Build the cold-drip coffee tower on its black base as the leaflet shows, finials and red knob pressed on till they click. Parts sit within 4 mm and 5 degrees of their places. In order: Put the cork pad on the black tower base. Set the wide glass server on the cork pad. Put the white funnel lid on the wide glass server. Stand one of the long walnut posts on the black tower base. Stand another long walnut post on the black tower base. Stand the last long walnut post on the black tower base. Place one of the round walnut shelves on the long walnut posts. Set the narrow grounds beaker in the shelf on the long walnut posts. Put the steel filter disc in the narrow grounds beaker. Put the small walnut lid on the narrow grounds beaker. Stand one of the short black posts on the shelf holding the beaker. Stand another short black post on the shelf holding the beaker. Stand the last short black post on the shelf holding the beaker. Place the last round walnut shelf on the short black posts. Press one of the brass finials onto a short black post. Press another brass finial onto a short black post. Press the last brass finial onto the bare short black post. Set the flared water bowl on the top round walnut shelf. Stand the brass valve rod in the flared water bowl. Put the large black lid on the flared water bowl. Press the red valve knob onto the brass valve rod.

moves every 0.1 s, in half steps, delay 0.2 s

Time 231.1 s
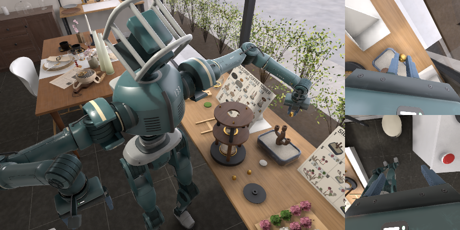C541 R431657326500600500414500450097e364628346 L646710484511597522589500454020e580629507

L436466417500524500500
L435470415499526503500
L435470415499526503500
L439470417500524500500
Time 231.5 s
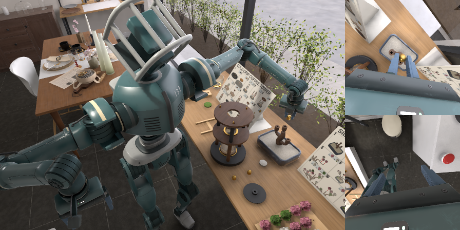C541 R431657326500600500414500450097e364628346 L633702466516597519579500439020e577626511

L443472424500522500500
L457478441499518503500
L472486463499512503500
L487494482
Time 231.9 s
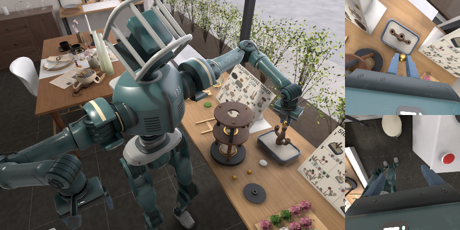C541 R431657326500600500414500450097e364628346 L620695449519597516567500426020e579626509

hold
hold
hold
B499500501
L500500500 B497499510
